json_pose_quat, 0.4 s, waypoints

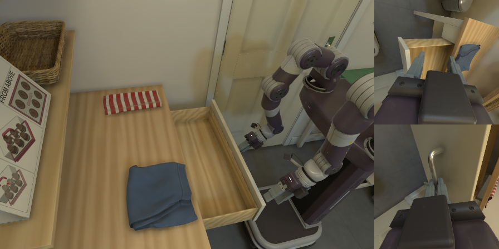R 343 -187 738, 71 -1 -70, 70 1 71, 10. L 414 190 954, 57 1 -82, 82 0 57, 59. Base. Camera 875 518 1755, -22 -66 -72, -97 24 7
{"right": {"position": [0.343, -0.187, 0.738], "rotation": [0.277, 0.652, 0.653, 0.269], "gripper": 0.010}, "left": {"position": [0.414, 0.190, 0.954], "rotation": [0.208, 0.676, 0.674, 0.214], "gripper": 0.059}, "base": [0.000, 0.000, 0.000]}

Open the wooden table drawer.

{"right": {"position": [0.328, -0.187, 0.736], "rotation": [0.277, 0.652, 0.653, 0.267], "gripper": 0.007}, "left": {"position": [0.415, 0.190, 0.954], "rotation": [0.214, 0.674, 0.673, 0.219]}, "base": [-0.001, 0.000, 0.000]}
